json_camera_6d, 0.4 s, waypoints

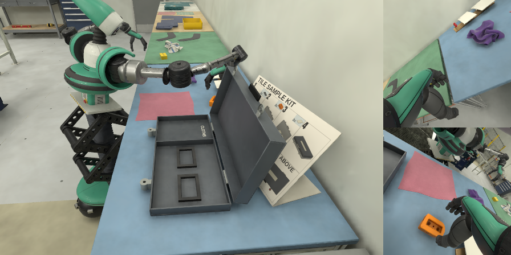R 130 -213 1220, 0 81 58, -93 -21 29, 70, tips 15 4 124, 21 89 125, 4 89 125, -12 90 122, -28 92 108. L -387 -572 1644, 0 81 58, -98 12 -17, 70, tips 15 -4 125, 21 -89 126, 4 -89 125, -12 -90 122, -28 -92 108. Base. Camera 627, 0 -81 -58
{"right": {"position": [0.130, -0.213, 1.220], "rotation": [-0.356, 0.545, -0.759, -0.934, -0.210, 0.288], "gripper": 0.070, "thumb": [0.015, 0.004, 0.124], "index": [0.021, 0.089, 0.125], "middle": [0.004, 0.089, 0.125], "ring": [-0.012, 0.090, 0.122], "little": [-0.028, 0.092, 0.108]}, "left": {"position": [-0.387, -0.572, 1.644], "rotation": [0.211, 0.569, -0.795, -0.977, 0.121, -0.173], "gripper": 0.070, "thumb": [0.015, -0.004, 0.125], "index": [0.021, -0.089, 0.126], "middle": [0.004, -0.089, 0.125], "ring": [-0.012, -0.090, 0.122], "little": [-0.028, -0.092, 0.108]}, "base": [0.000, 0.000, 0.000]}

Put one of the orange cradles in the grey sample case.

{"right": {"position": [0.130, -0.191, 1.223], "rotation": [-0.361, 0.549, -0.754, -0.933, -0.212, 0.292], "gripper": 0.068, "thumb": [0.015, 0.006, 0.124], "index": [0.021, 0.089, 0.125], "middle": [0.004, 0.088, 0.125], "ring": [-0.012, 0.089, 0.122], "little": [-0.027, 0.091, 0.108]}, "left": {"position": [-0.387, -0.572, 1.643], "rotation": [0.211, 0.569, -0.795, -0.977, 0.121, -0.173], "gripper": 0.070, "thumb": [0.015, -0.004, 0.125], "index": [0.021, -0.090, 0.125], "middle": [0.004, -0.089, 0.125], "ring": [-0.012, -0.091, 0.122], "little": [-0.027, -0.092, 0.108]}, "base": [0.000, 0.000, 0.000]}
